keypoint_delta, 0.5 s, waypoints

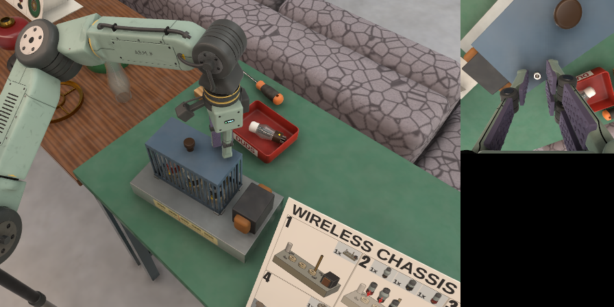R -22 632 482, 0 100 0, -30 0 96, 22. Base. Camera 833, -1 81 59, 100 2 0

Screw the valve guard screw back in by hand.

R501500500528500538469500462 B500500500
